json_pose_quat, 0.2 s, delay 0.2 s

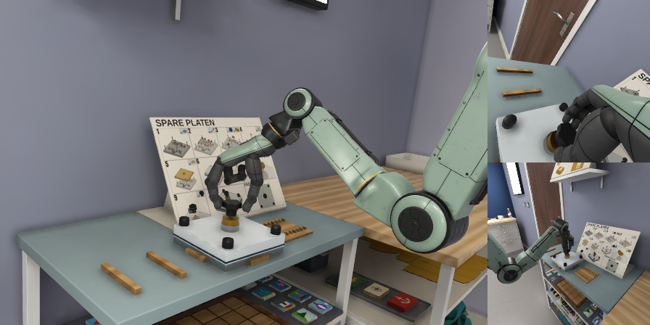R 587 101 109, 2 3 -100, 77 64 4, 44, tips 20 24 149, 31 87 150, 8 87 150, -13 51 68. Base. Camera -92 691 377, 73 -66 -19, -65 -75 9
{"arm": {"position": [0.587, 0.101, 0.109], "rotation": [0.006, 0.423, 0.906, 0.017], "gripper": 0.044, "thumb": [0.020, 0.024, 0.149], "index": [0.031, 0.087, 0.150], "middle": [0.008, 0.087, 0.150], "ring": [-0.013, 0.051, 0.068]}, "base": [0.000, 0.000, 0.000]}

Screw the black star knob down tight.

{"arm": {"position": [0.587, 0.103, 0.108], "gripper": 0.057, "thumb": [0.020, 0.018, 0.149], "index": [0.031, 0.094, 0.150], "middle": [0.008, 0.095, 0.150], "ring": [-0.013, 0.049, 0.079]}}
